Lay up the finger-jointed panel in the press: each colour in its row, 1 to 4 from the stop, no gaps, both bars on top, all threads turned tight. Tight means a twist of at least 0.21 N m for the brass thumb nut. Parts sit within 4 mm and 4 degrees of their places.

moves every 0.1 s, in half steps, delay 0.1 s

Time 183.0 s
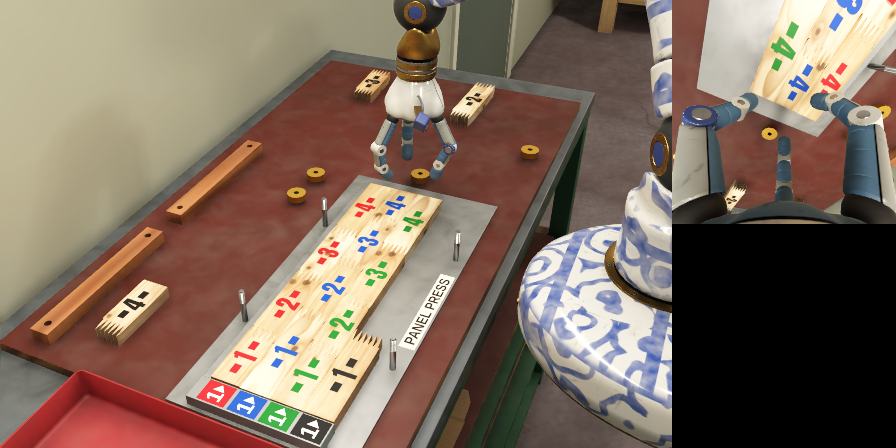C536 R525657512497600496412499548068t500459647i536521647m464521646e589547490

R524504622506502495500e504540538
R518502587505502496500e500528527
R508502543
hold
hold
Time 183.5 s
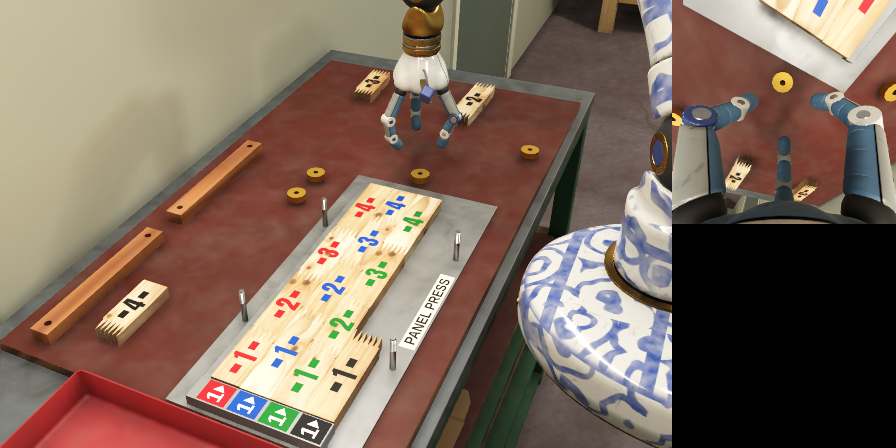C536 R529657534500600499413501549068t500459647i536521647m464521646e591556498

hold
hold
B500499500
B500495500
B500488500
B500479500
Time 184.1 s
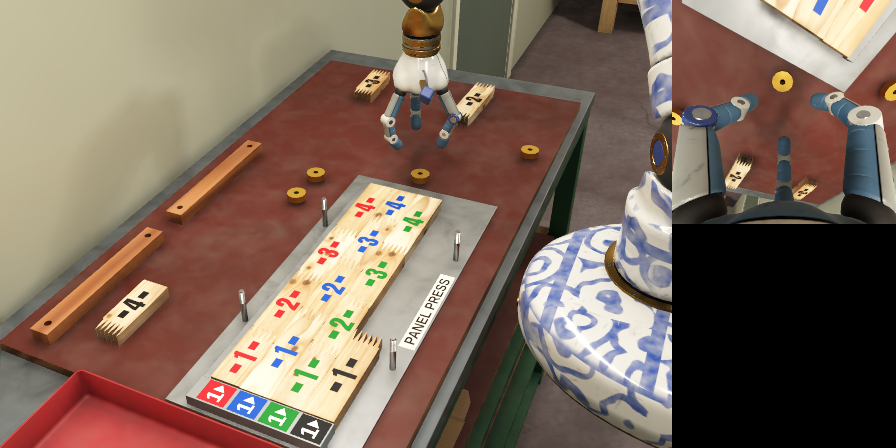C536 R529657534500600500413500549068t500459647i536521647m464521646e591555499

B500471500
B500464500
B500458500
B500453500
B500450500
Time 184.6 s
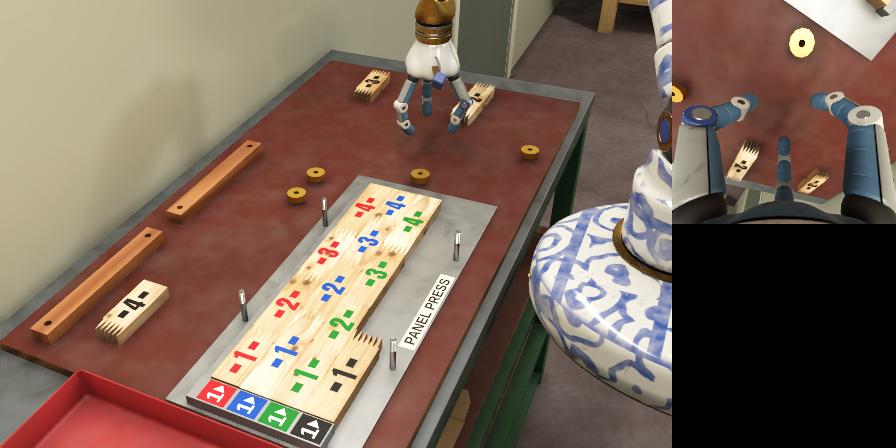C536 R537657549500600500413500549068t500459647i536521647m464521646e598555513

B500447500
B500446500
B500446500
B500448500
B500451500
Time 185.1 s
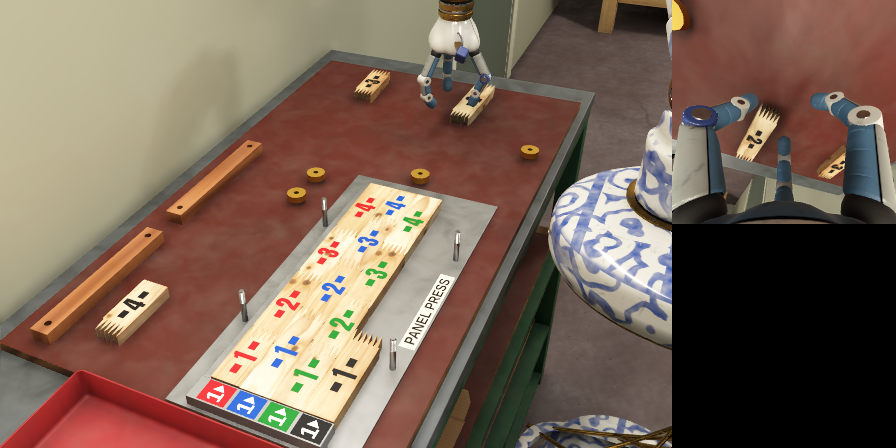C536 R547658571500600500413500549068t500459647i536521647m464521646e610555537

B500456500
B500461500
B500467500
B500475500
B500483500
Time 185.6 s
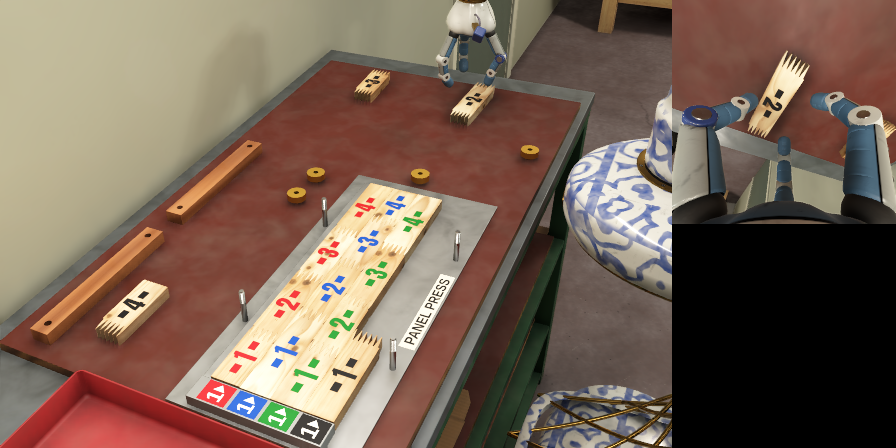C536 R559658593500600500413500549068t500459647i536521647m464521646e619555557

B500492500
hold
hold
hold
hold
